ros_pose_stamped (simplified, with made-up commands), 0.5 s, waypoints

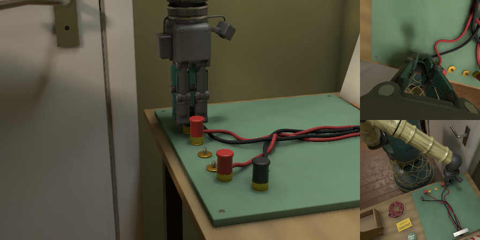R 612 128 39, 1 -1 -100, -9 -100 1, 19. Camera 354 -621 323, 29 89 -36, 95 -31 -2
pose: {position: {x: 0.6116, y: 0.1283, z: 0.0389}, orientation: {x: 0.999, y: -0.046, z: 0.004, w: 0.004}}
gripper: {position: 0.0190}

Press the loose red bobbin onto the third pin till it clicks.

pose: {position: {x: 0.6111, y: 0.1284, z: 0.0443}, orientation: {x: 0.999, y: -0.043, z: 0.004, w: 0.001}}
gripper: {position: 0.0332}
